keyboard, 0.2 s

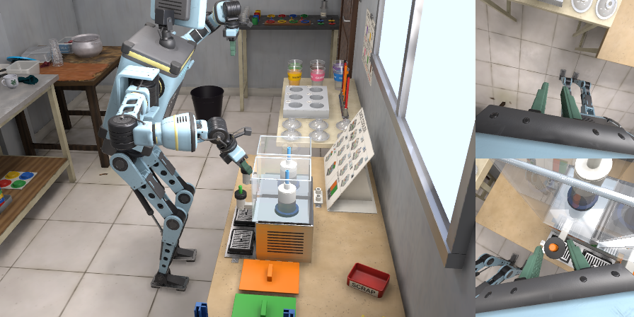R -1 877 1462, 43 86 26, 50 1 -86, 47. L -44 690 2255, 0 100 0, -13 0 -99, 25. Base. Camera 1109, -2 50 87, 100 3 0

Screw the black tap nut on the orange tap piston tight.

R> d1 s1 q16
